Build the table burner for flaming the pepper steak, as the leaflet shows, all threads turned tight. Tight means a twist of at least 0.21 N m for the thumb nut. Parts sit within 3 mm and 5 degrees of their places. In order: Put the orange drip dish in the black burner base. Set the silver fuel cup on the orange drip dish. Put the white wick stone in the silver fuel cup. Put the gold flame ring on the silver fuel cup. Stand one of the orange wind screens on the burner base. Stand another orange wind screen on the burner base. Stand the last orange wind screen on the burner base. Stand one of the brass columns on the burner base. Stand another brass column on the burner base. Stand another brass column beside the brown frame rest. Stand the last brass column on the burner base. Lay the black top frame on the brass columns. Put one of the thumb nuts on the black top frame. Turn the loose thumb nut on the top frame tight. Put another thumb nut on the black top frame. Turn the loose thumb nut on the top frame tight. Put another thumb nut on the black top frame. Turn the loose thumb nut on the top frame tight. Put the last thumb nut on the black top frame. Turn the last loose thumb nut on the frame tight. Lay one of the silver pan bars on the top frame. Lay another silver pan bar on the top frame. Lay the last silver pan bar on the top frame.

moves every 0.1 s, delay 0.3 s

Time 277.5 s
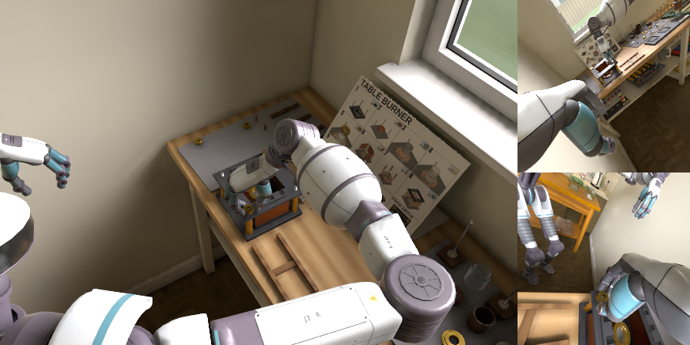C549 R494743434501600499401502515017t520540652i534579654m509576653e566682332 L369713428500600500407500464058t521481653i530403654m506403655e239672380

R500499499502538501500
R499499499501536500500
R499499499500536500500
R499500499500536500500t503515495i498490497
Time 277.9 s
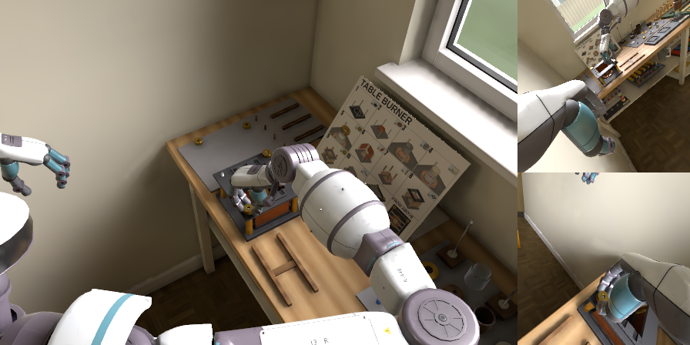C549 R494743434500600499428501569017t521540652i534578654m509576653e568680319 L369713428500600500407500464058t521481653i530403654m506403655e239672380

R499500499501536500500t503514496i498491497m500495498
R498500499501539500500
R498500500500542500500t503513496e497510521
R498500501500545499500
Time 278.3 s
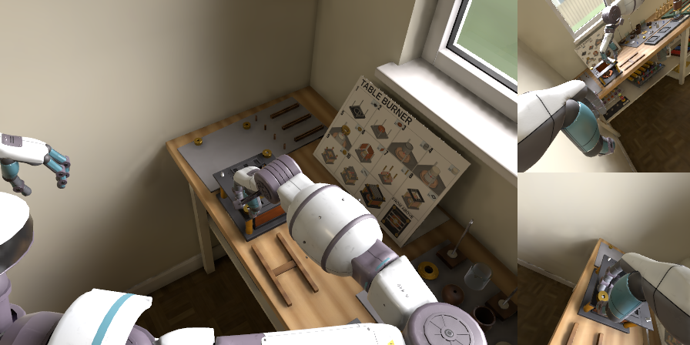C549 R494743433500600499470501595017t521540652i534578654m509576653e568680316 L369713428500600500407500464058t521481653i530403654m506403655e239672380

R498500501500548499500t503514496
R498500501500552499500t503512497i498493498m500496499
R498500501499556499500t501505499i499498500m500499500e482514567
R498500502499556498500t500500499i500501500m500501500
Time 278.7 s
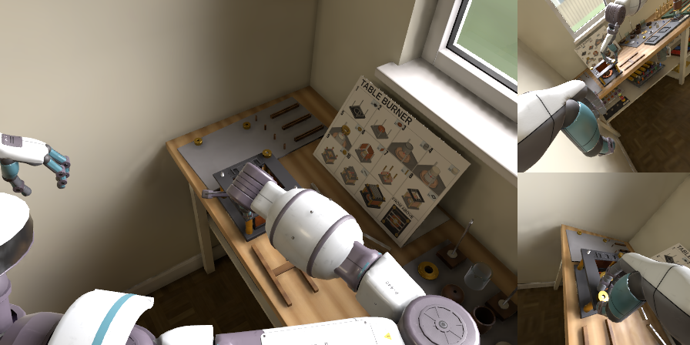C549 R493743433499600500528501596017t521539652i534578654m509576653e567684327 L370713428500600500407500464058t521481653i530403654m506403655e239672380

R498500502499539498500t500499500
R499500501499518498500i501501500m500501500
Rt501500500i500502500m500501500e497498509
R500500499t502500500i500502500
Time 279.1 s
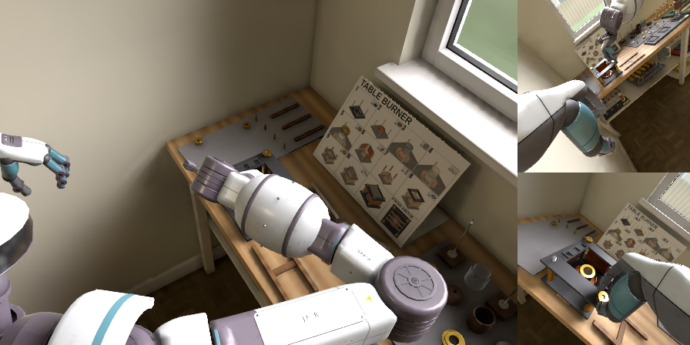C549 R493743433499600501585501552020t519537652i534579654m509577653e560690349 L369713428500600500407500464058t521481653i530403654m506403655e239672380

Rm500501500
hold
R500500500499490500500
R500499500499468500500
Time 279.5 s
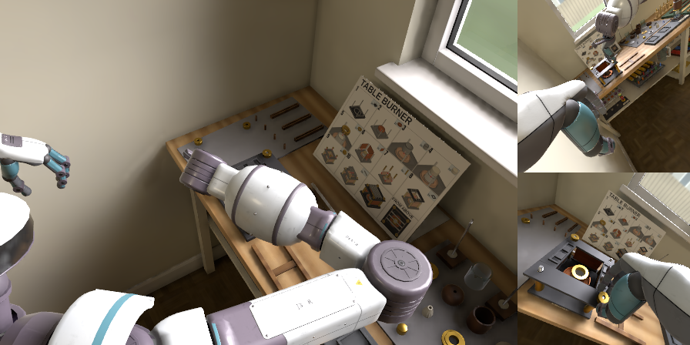C549 R493743433500600500589500546023t520536653i534581654m509579654e559689352 L369713428500600500407500464058t521481653i530403654m506403655e239673380

R501498499500450500500
R502497498501444501500m500500499e520485432
R502497498501446501500
R502497499502450501500
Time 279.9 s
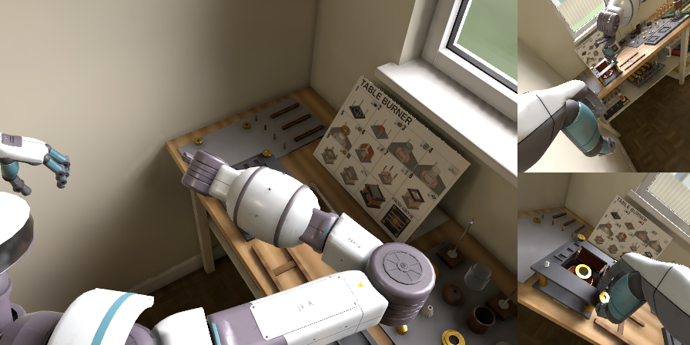C549 R493743434501600499574501567024t521536653i534581654m509579654e563688341 L369713429500600500407500464058t521481653i530403654m506403655e239673380

R501499500501454502500
R501499501501457502500m500501501
R501500501501460502500t500499500
R502500500501462502500m500501501
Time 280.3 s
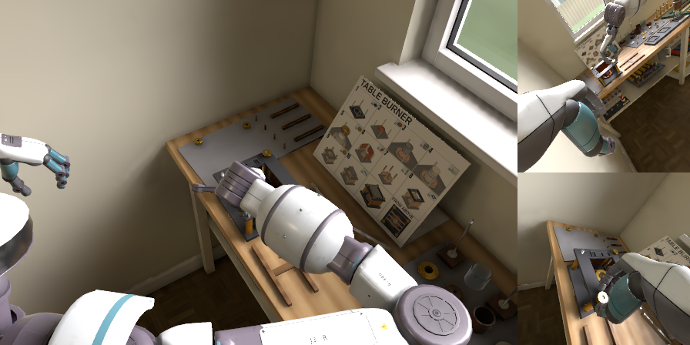C549 R493742433502600499511501599024t521536653i534581654m509579653e568683321 L369713428500600500407500464058t521481653i530403654m506403655e239672380

R502499500501463501500i500501500m500501500
R501499501500463501500m500501500e500498506
R500500501500463501500t500499500
R501500502500462501500m500501501
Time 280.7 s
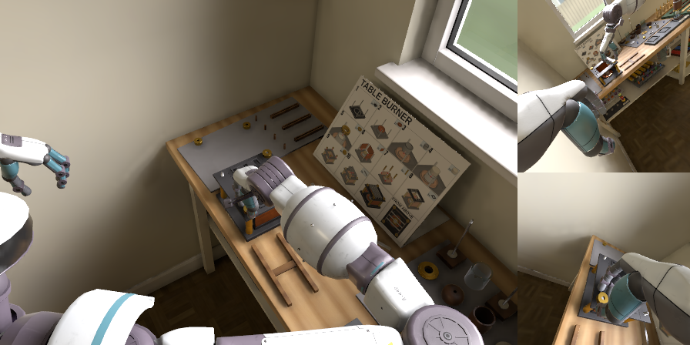C549 R493742433501600500457501590025t521535653i534581654m509581654e568682316 L369713428500600500407500464058t521481653i530403654m506403655e239672380

R501500501499459500500
R500500501499456500500t501499501
R499501501499452500500e491506545
R499502501499446500500
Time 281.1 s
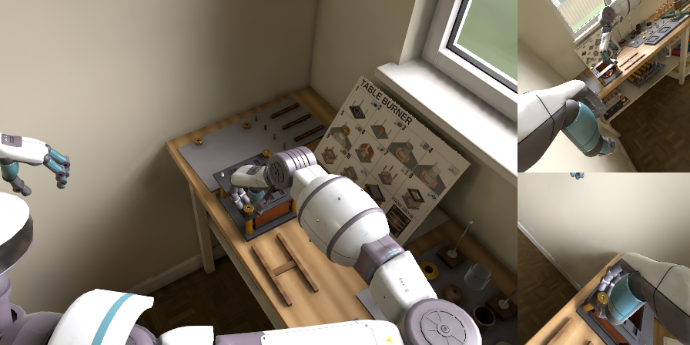C549 R494742433501600501418500557027t521534653i534582654m509582654e568683323 L369713428500600500407500464058t521481653i530403654m506403655e239672380

R499502502499442500500t500503500i500498500m500497500
R498502501499440500500t500506500i500496501m500495500e479508561
R499502501499450499500m500495500
R499500501499472499500t500501500i499499500m500499500
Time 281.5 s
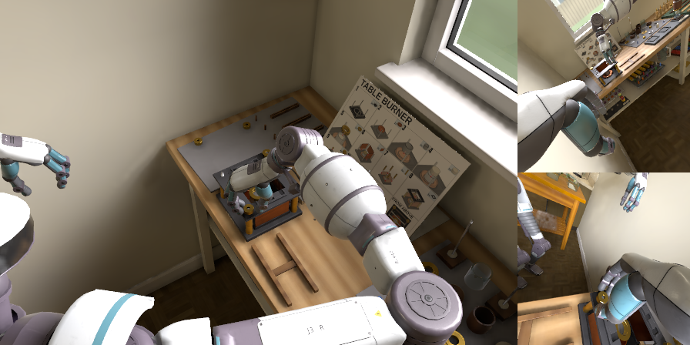C549 R494742434500600501400500492028t522534654i534582654m509582655e563687342 L369713428500600500407500464058t521481653i530403654m506403655e239673380

R500500500498501499500t500506498i499497499m500498499
R501500499499531499500t501512496i499494497m499495497
R502500498499550500500t501514496i499493498m499494497e518494453
R502500497500559500500
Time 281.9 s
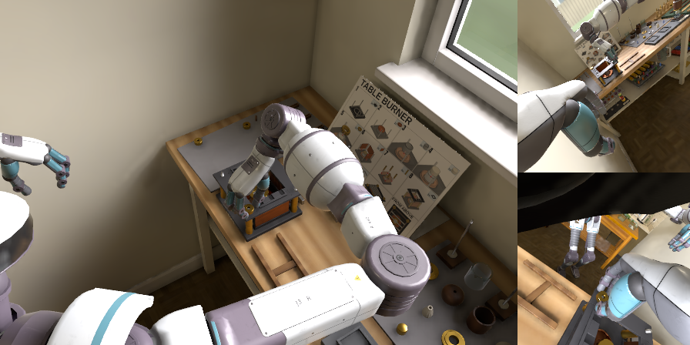C549 R493743434499600501419500441021t522537654i534580655m509578655e559688354 L369713428500600500407500464058t521481653i530403654m506403655e239672380

R501499498500558501500t503515496i499492498m500494498
R500499498501553501500t503515495
R500499498501548501500t504516495i499491497m500493497
R499499498501544501500m500493498e507489462
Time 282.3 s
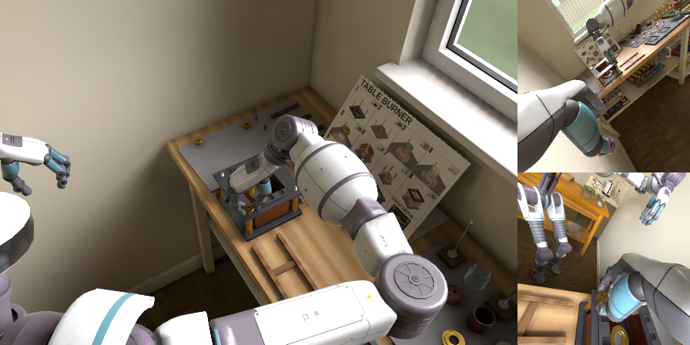C549 R494743434501600499400501504017t520540653i534579654m508577653e565686335 L370713428500600500407500464058t521481653i530403654m506403655e239672380

R499499498501540501500t503515496
R498499498502538501500
R498499499501537500500
R498499499501537500500t504514496i498492498m500494498
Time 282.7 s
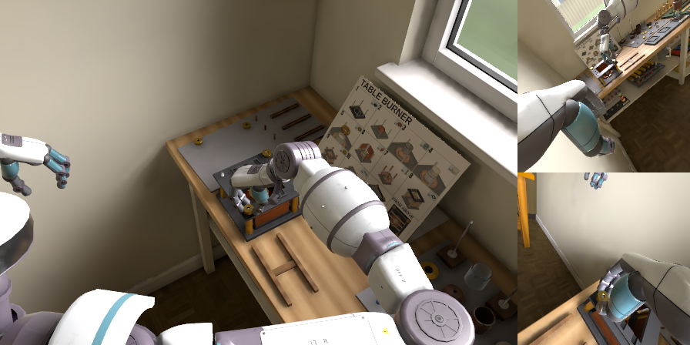C549 R494743434500600498423501564017t520540652i534579654m509576654e568682320 L370713428500600500407500464058t521481653i530403654m506403655e239673380

R498500499500536500500
R498500499500537500500t504513496i499493498m500495498
R497500500500540500500t503512497i499493498e498510515
R497500500501543499500m500496498
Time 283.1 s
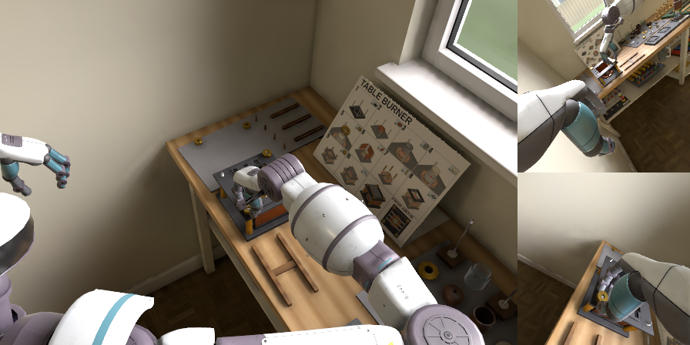C549 R494743433500600499464501593017t521539653i534578654m509576654e568682316 L370713428500600500407500464058t521481653i530403654m506403655e239673380

R497500500500548499500
R497500501500553499500t503512497
R497500501500557499500t501506498i499497499m500498499
R497500502500559499500t500501500i501500500m500500501
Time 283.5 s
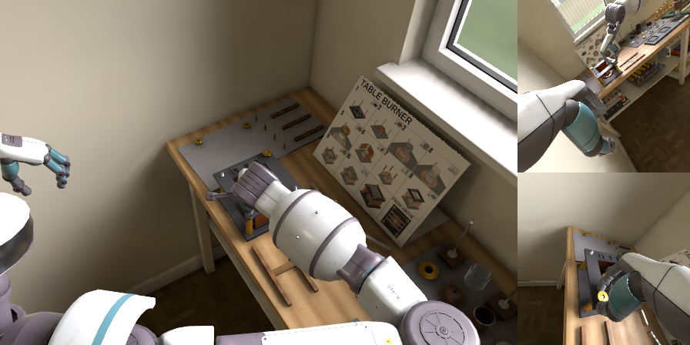C549 R494743433500600499519501598018t521539653i534578654m509576654e567686325 L370713428500600500407500464058t521481653i530403654m506403655e239672380

R498500502499547498500t500499500i500501500m500501500
R498500502499526498500
Rt502500500i500502500m500500499
Rt502500500i500502500m500501500
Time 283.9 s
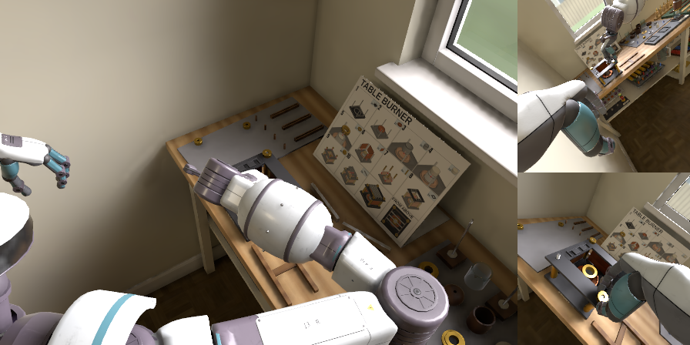C549 R493743433498600501582501557020t519538653i534579654m509577654e560694348 L369713428500600500407500464058t521481653i530403654m506403655e239672380

Rt501498500i500503500m500502500
R500500500499496500500i500501500
R500500500500478500500
R501499500500458500500e519483452
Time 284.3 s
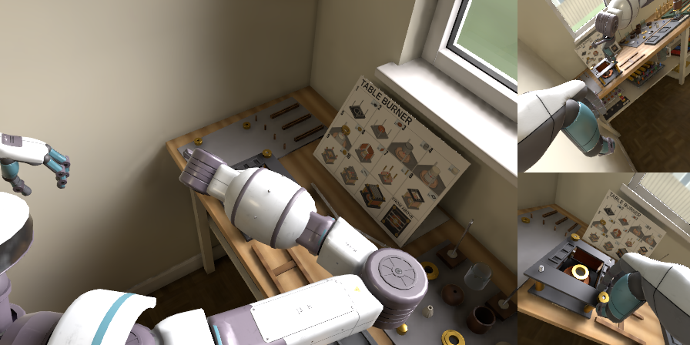C549 R493743433500600500589500545023t520536653i534581654m509579654e559696351 L369713428500600500407500464058t521481653i530403654m506403655e239672380

R501497498501446500500
R502495497501444501500m500501500
R502497498501448501500m500502500
R502498500501452501500
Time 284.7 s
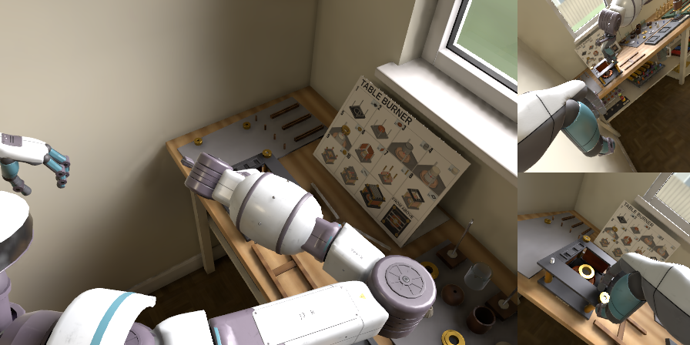C549 R493743434501600499566501575026t520534653i534581654m509580654e564691337 L369713428500600500407500464058t521481653i530403654m506403655e239672380

R501499501501455502500i500501500
R501499501501459502500t501499500
R501499500501462502500
R501500500501462502500e501496494
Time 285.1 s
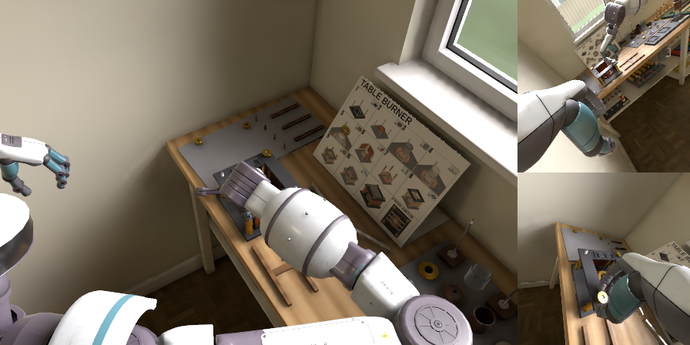C549 R493742433502600499502501600027t521534653i534581654m509582654e568686319 L369713428500600500407500464058t521481653i530403654m506403655e239672380

R502500501501462501500
R501499502500462501500
R500500501500461501500
R500500501499459501500e496507527
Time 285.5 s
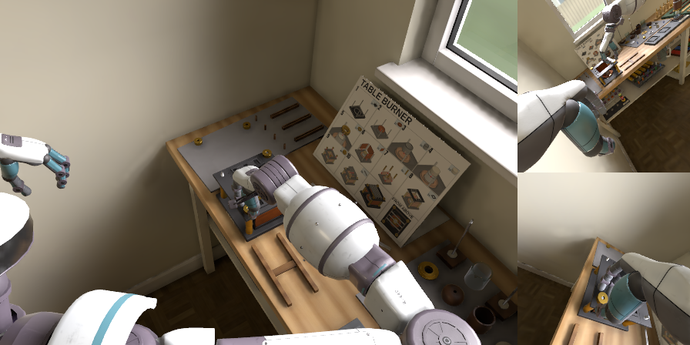C549 R493742433501600500450501587028t521533653i534582654m509582654e568684316 L369713428500600500407500464058t521481653i530403654m506403655e239672380

R500500501499457500500
R500500502499452500500
R499501501499447500500e488511550
R499502501499444500500
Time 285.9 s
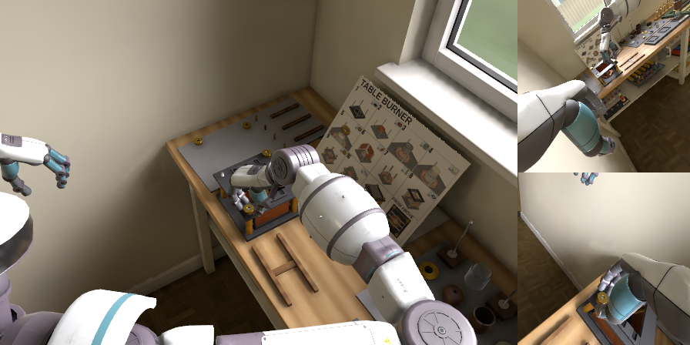C549 R494742433501600500409500541028t521533653i534582654m509582654e567687326 L369713428500600500407500464058t521481653i530403654m506403655e239672380

R499501502499443499500t500502500
R498503501499443499500t500505500i500496500m500496500e478509558
R498502501499445499500
R499501501499463499500t499503500i500496500
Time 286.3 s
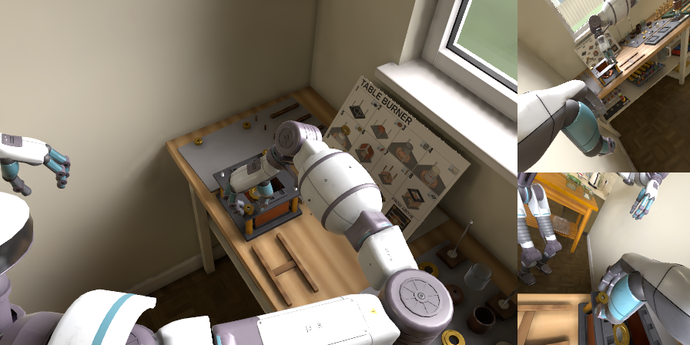C549 R494742434500600501402500478028t522534653i534582654m509582654e561692345 L369713428500600500407500464058t521481653i530403654m506403655e239672380

R499500501499486499500t499502499i499500500m500499500
R501500499499517499500t501513496i498495498m500496498
R501500498499542499500t502521493i498490496m499492496e516493466
R502500498499556500500t502517495i499492498m499494498
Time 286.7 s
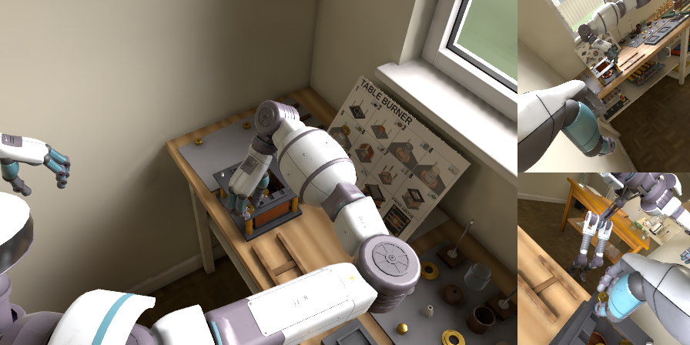C549 R493743434499600501433500426021t522538653i534580655m509578654e556694359 L369713428500600500407500464058t521481653i530403654m506403655e239672380

R501499498500560500500t504519494i499490497m499493497
R501499498501559501500t505522493i498488497m500491497
R500499498501556501500e516486443
R500499498501551501500t505522493
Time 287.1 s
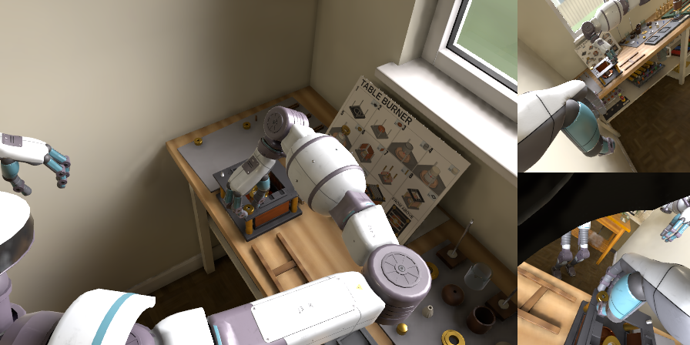C549 R494743434501600499404501473017t520540652i534579654m508577653e562691343 L370713428500600500407500464058t521481653i530403654m506403655e239672380

R500499498501546501500t504521493
R499499498502543501500t504519494i499489497m499493497
R499499499502540501500t503518495
R498499499501539501500t503516495i499490497m500494498
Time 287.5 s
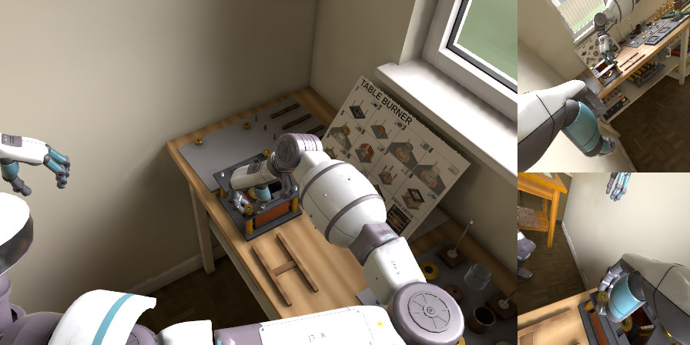C549 R494743434501600498411502545017t521540652i533579654m509576653e567687324 L369713428500600500407500464058t521481653i530403654m506403655e239672380

R498500499500538501500m500495498
R498500499500538500500t504515495i498491497
R498500499501538499500t504514496
R498500500501538499500i499492498m500496499
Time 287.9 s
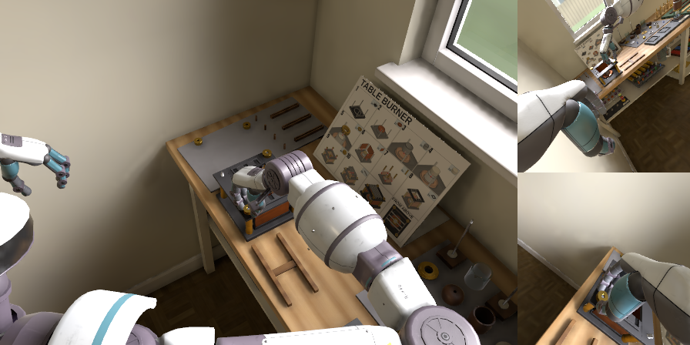C549 R494743433500600499448501586017t521540653i534579654m509576653e568685316 L369713428500600500407500464058t521481653i530403654m506403655e239672380

R498500500501541500500e496516520
R498500500500547500500t504515496
R497501501500552500500t502510498i499494499m500497499
R497500502499556499500t500502500i499498500m500499500
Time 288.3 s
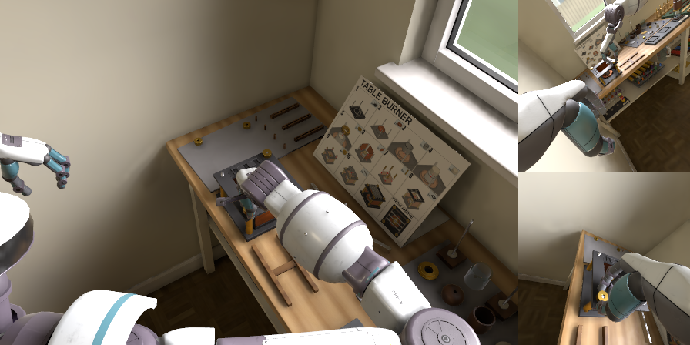C549 R494743433500600499498501600017t521540653i534579654m509576653e568687319 L369713428500600500407500464058t521481653i530403654m506403655e239672380

R498500502499552498500t500499500i500501500m500501500
R498500502499532498500
R499501501500513498500t501500499i500502499m500501499
R500500499i500502500m500501500
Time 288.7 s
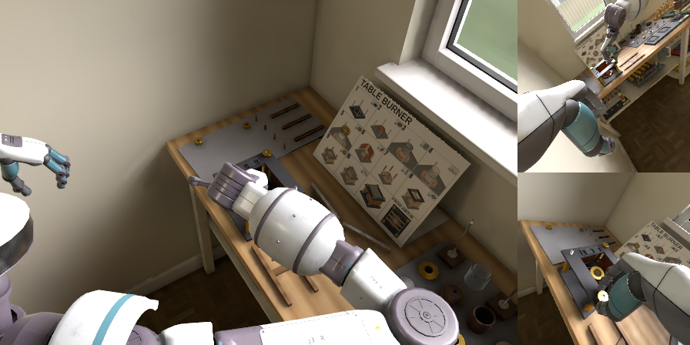C549 R493743433498600500564501577019t520538653i534579655m509576654e563697339 L369713428500600500407500464058t521481653i530403654m506403655e239672380

Rt502500500i500502500m500502500
Rt502500500i500501500m500502500
hold
R500500501499493500500e504493493
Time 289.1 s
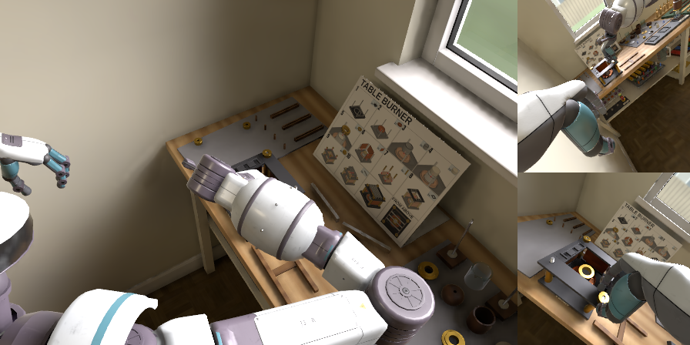C549 R493743433500600500578500563023t520536653i534581654m509578653e561699344 L369713428500600500407500464058t521481653i530403654m506403655e239672380

R500499500500472500500
R501498500500453500500
R502497498501446500500
R502496499501448501500t499500500
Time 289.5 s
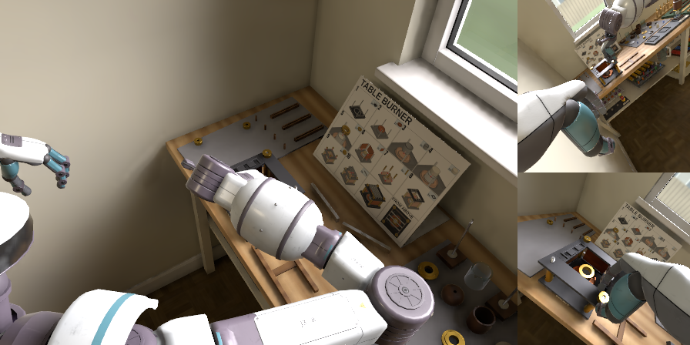C549 R493743434500600499573500568024t522536653i534581654m509580653e562697340 L369713428500600500407500464058t521481653i530403654m506403655e239672380

R502497500501453502500
R501498501501457502500
R502498501501459502500
R502498501501460501500t500499500m500501500e502490490
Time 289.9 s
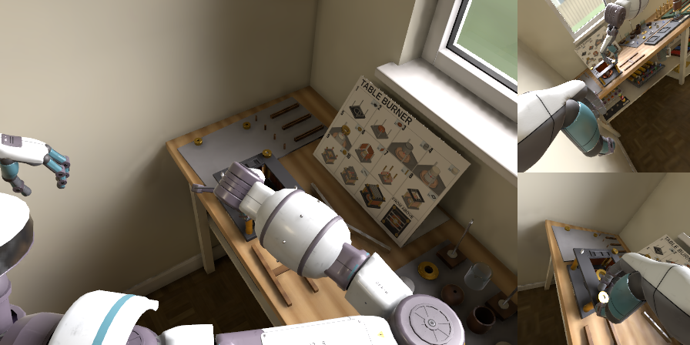C549 R493743433502600499511501599024t521536653i534581654m509580653e567690321 L370712428500600500407500464058t521481653i530403654m506403655e239672380

R502499501501461501500m500502501
R501499501501462501500
R501500501500461502500t500499500i500501500
R501500501500460501500
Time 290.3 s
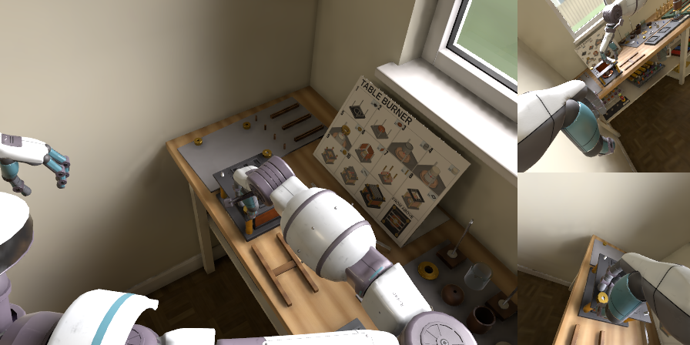C549 R493742433501600499457501590025t521535653i534581654m509581653e568686316 L369713428500600500407500464058t521481653i530403654m506403655e239673380

R500500502500458501500
R500500501499454500500
R500501501499448500500
R500502502499443500500e484516557
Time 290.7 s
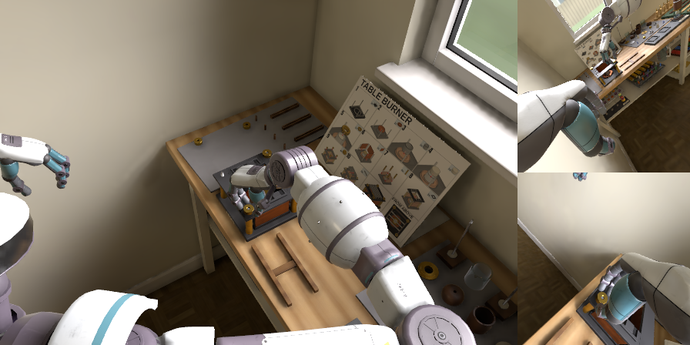C549 R494742433501600501416500555027t521534653i534582654m509582654e567690323 L369713428500600500407500464058t521481653i530403654m506403655e239672380

R499502502499441500500i500501500
R499502502499440499500t501504500i500497500m500496500
R498502501500440499500e475509558
R499501501499456499500i500496500m500495500
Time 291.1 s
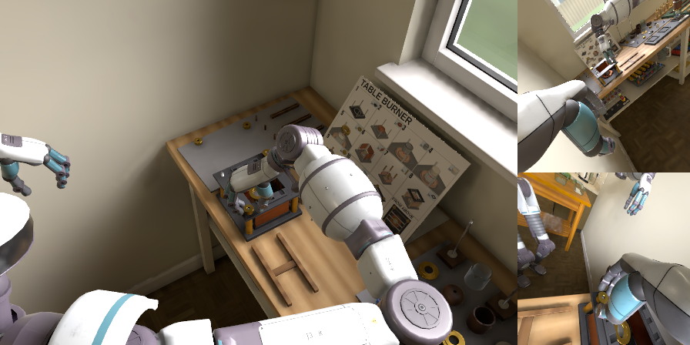C549 R494743434499600501401500486027t521535653i534582654m509582654e562696343 L369713428500600500407500464058t521481653i530403654m506403655e239673380

R499500501499479498500t499497500i500496500
R500501500499509498500t499501500i499500500m500499500
R501500499499535499500t500512497i499495499m500495498
R503500499499551500500t502525492i498490496m500490495e521491454
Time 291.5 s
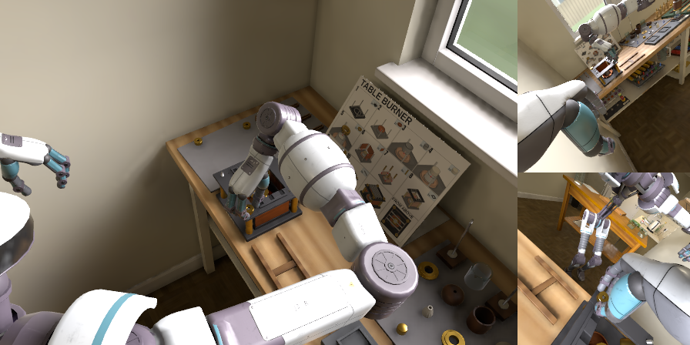C549 R493743434499600500432499426021t523537653i534580654m509578654e555698359 L369713428500600500407500464058t521481653i530403654m506403655e239673380

R502500498500555501500t504530489i498487496m499487494
R501499498501556501500t506528490
R501499498501556501500t506528490i498486496m499487495
R500499498501553501500
